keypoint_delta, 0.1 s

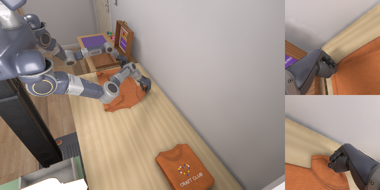R 49 811 948, 0 100 0, 99 0 16, 0, tips 15 36 125, 21 52 126, 4 50 126, -12 47 122, -27 49 109. L -135 812 1230, 0 100 0, -88 0 -47, 0, tips 15 -36 125, 21 -52 126, 4 -51 125, -13 -47 122, -27 -49 109. Base. Camera 828, 2 68 74, 100 -4 0

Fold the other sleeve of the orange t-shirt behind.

R500504499503500501494500499t502520494i499491497m501494498r500501500l499500500 L500504500503499502495500498t502483494i499509496m500503498r500499500l500500500 B500500500
